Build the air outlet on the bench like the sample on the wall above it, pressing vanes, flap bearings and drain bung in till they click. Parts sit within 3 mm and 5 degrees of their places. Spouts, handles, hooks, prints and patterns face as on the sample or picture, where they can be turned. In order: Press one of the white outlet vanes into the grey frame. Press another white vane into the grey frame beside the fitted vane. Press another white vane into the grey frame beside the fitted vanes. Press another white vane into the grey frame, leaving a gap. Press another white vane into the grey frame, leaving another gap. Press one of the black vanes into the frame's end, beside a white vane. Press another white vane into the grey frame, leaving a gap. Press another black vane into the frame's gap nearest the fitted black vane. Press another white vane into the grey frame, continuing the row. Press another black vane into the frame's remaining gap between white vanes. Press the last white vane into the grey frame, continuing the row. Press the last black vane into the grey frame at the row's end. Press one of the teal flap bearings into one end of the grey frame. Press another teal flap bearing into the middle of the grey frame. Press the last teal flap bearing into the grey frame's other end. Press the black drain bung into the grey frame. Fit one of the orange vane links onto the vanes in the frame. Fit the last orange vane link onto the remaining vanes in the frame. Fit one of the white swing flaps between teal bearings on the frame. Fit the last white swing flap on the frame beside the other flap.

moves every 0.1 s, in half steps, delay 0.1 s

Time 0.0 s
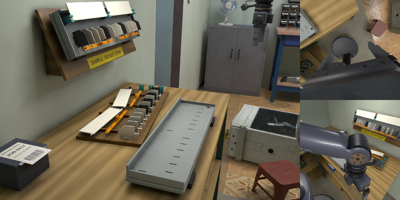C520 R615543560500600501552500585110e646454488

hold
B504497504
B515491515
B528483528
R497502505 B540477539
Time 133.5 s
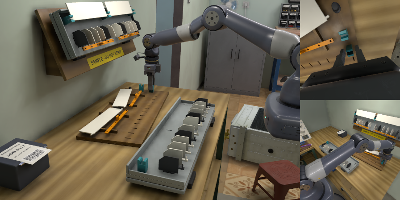C520 R502605592500600500523500597029e565517544

hold
hold
hold
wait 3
R502484500
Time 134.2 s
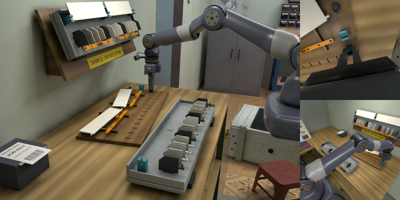C520 R502605592500600500523500597017e565517544

R502464498
R502438494
R503420484
R506408454
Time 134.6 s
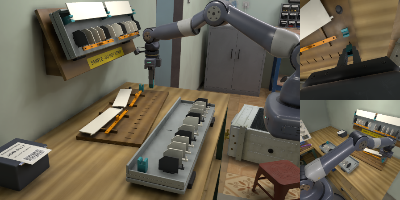C520 R502594590500600500523500597017e567509542

R510412422
R513436395500502500500
R516464377498504500500
R517486367498504500500
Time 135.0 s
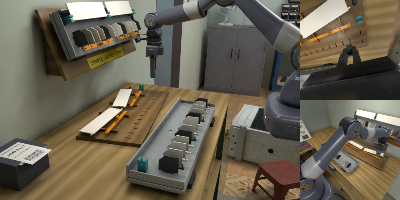C520 R504580569500600500524500597017e572489529

R517496367500504500500
R517498367500504500500
R516498371498504500500
R517498369498504500500
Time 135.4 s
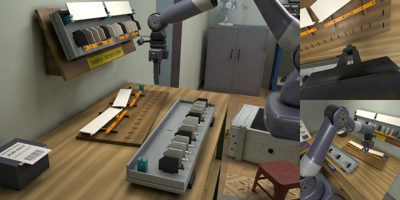C520 R507580540500600500527500596017e576478514

R517498367498506500500
R516498371
R516498371500504500500
R517498369500504500500
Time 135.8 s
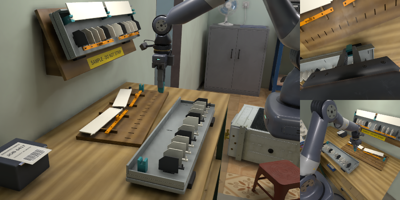C520 R510580511500600501531500595017e579472501

R517498367498504500500
R516502373498504500500
R516512373
R513534391500502500500
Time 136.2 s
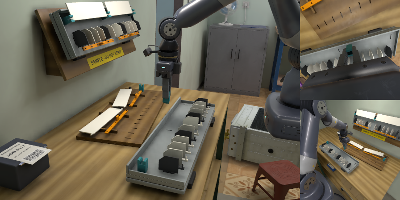C520 R513580485500600500533500594017e580470491

R512554413
R508560450
R505554480498500500500
R502532498
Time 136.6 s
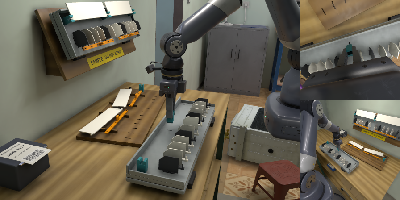C520 R515593469500600500534500594017e575476480

hold
hold
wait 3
R502498504
hold
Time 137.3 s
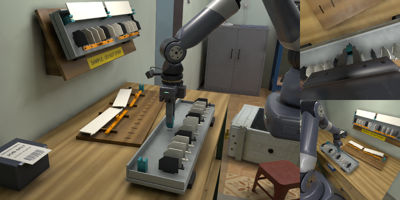C520 R515594469500600500534500594017e574476480

hold
hold
R500502500
R500506500
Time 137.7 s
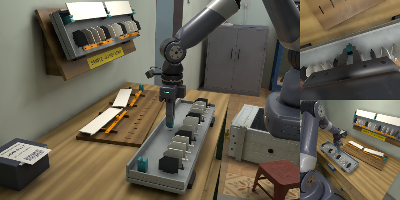C520 R515595469500600500534500594017e574477480

R500508500
R502508502
R502510502
R502510502
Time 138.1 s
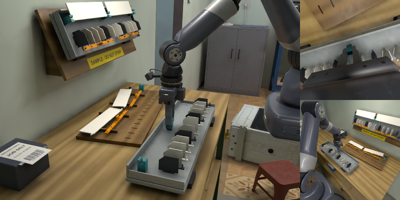C520 R515597469500600500534500594017e573478480

R502510500
R502510500
R502510502
R502514502
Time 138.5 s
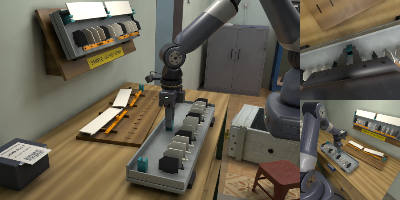C520 R515598469500600500534500594017e572479480

R502518502
R502524502
R502528502
R502532502
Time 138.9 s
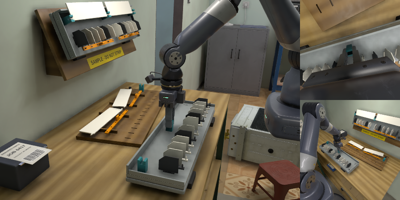C520 R515599469500600500534500594017e571479480

R502536502
R498500502
R500500502
hold
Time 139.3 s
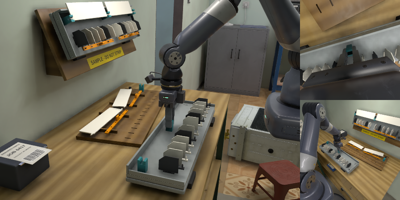C520 R515599469500600500534500594017e572479480

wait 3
R502498502
R502496502
hold
hold
R502498502500500500516
hold
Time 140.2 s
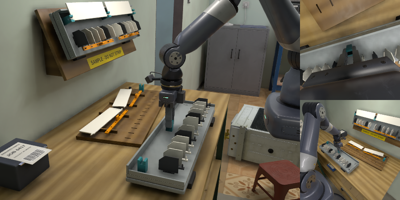C520 R515599469500600500534500594017e572479480

hold
R502492500
R502472500
R500450506
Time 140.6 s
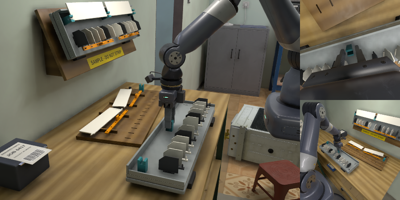C520 R515597469500600500534500594033e573477480

R497436528
R491438558
R483456591500500502500
R478480613502498504500
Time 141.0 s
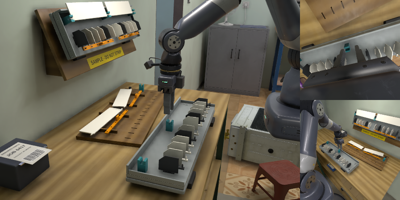C520 R513586475500600500534500594033e578473484

R476494623502496506500
R476498623502496508500
R478500623503496510500
R476500623503496510500
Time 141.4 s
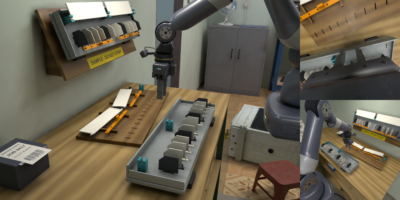C520 R507583504495600501531501595033e577473499

R476500623503496510500
R476502623503498510500
R476502623504498508500
R476500623504496508500
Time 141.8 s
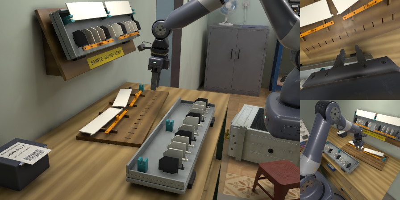C520 R502584531488599503529501596033e575478512

R474500623503496510500
R476500623503496510500
R476500623503496510500
R476500623503496510500
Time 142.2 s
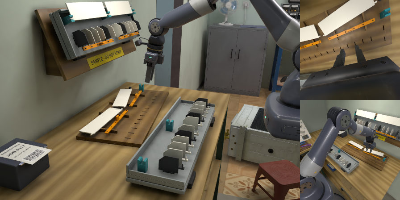C520 R496584559481598504526501597033e573486525

R476504621504496508500
R478512619504498506500
R479530605502498506500
R484546585
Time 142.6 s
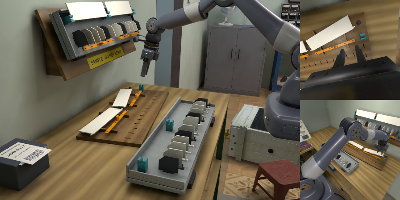C520 R492586582477597505523500597033e570496536

R491554554502500502500
R497548522
R500528504
hold
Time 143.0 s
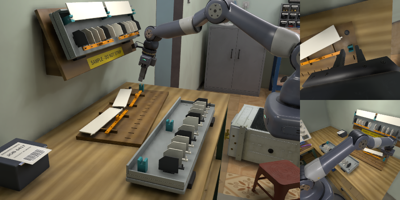C520 R489597595475597505523500597033e567511544

hold
hold
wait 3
R500498498
hold
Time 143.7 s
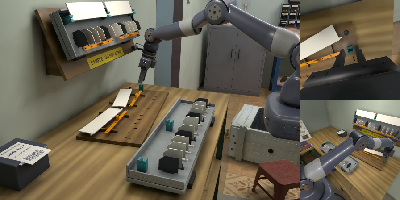C520 R489597595475597506523500597033e567511544

hold
hold
R502516498
R502534498
R502540498
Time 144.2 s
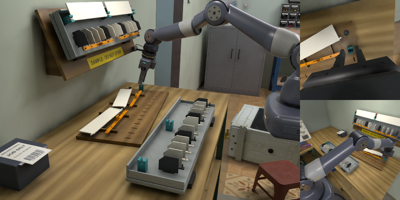C520 R489601595475597506523500597033e566513544

R500530500
R502516500
hold
hold
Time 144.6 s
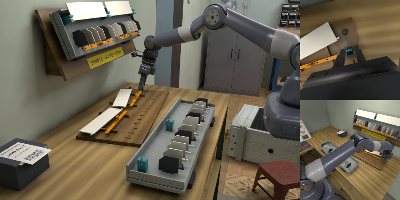C520 R489606595475597506523500597033e566515544

hold
R500498500500500500467
hold
R502498498
hold
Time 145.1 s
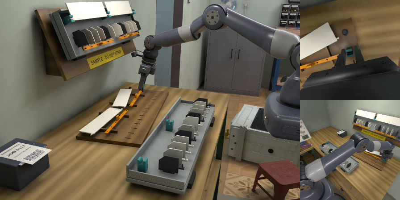C520 R489606595475597506523500597023e566516545

hold
hold
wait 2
R502486500
R502470498
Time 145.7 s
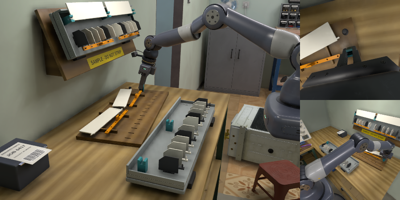C520 R489605595475597506523500597017e566515544

R502448496
R506430492
R519416475
R534412454500502500500
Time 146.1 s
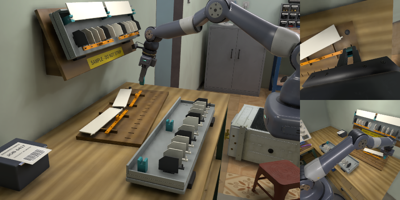C520 R491591592475597506523500597017e569504541

R552430430500504500500
R564452413500504500500
R571476405500504498500
R573490402498506498500
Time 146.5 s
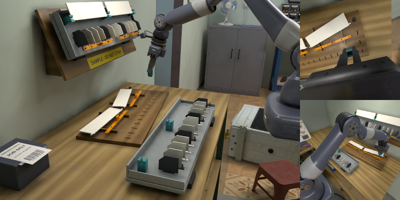C520 R503580575474596507526499597017e579481530

R575498402498508498500
R575500400498506500500
R573500402500506500500
R575502402500506498500
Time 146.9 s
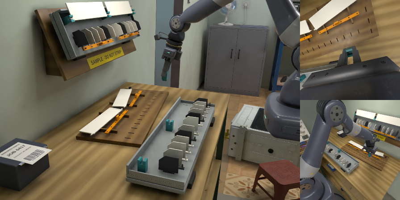C520 R516580556475596508530500595017e587471521

R573508402498506498500
R571518405
R560538421500502500500
R545556440
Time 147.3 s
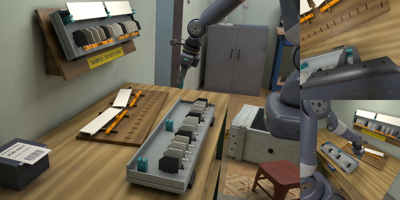C520 R533584533475596509534500594017e596462508

R526558467
R511550489
R502530498
R502510500
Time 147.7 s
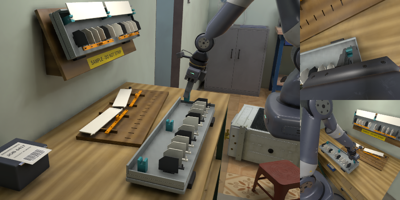C520 R536595529476597509534500594017e591465509

hold
hold
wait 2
R500500502
hold
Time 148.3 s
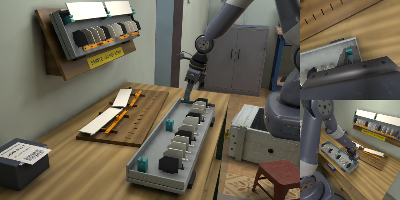C520 R536595529476597509534500594017e590465509

hold
hold
R502502502
R502506504
R502508504
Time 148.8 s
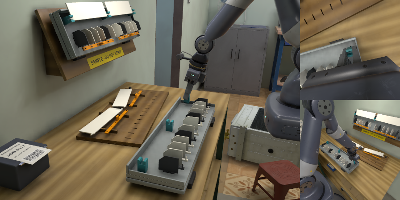C520 R536595529476597509534500594017e590466509

R502510502
R502510500
R500510500
R500510500
